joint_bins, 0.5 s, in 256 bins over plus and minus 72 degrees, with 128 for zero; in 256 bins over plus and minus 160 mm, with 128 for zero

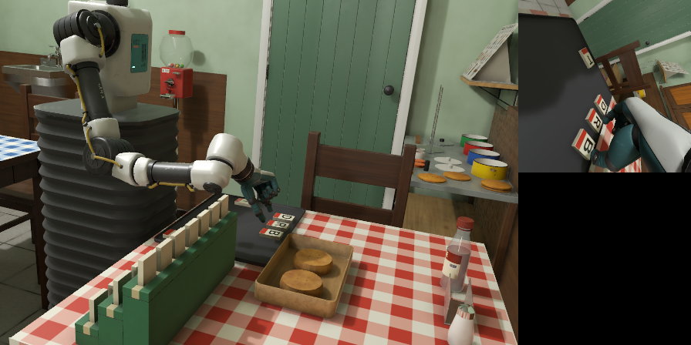R joints 24 15 76 -123 78 74, 542 -134 63, 47 6 -88, -3 100 5, 31, tips 15 15 125, 15 79 126, 6 43 74, -10 40 66, -21 39 60. Torso joints 340. Base. Camera 853 -1178 498, -29 91 -29, 94 33 7

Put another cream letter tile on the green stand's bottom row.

160 115 81 108 138 136 81 128 128 128 128 128 128 128 128 128 128 128 128 128 128 128 128 128 128 128
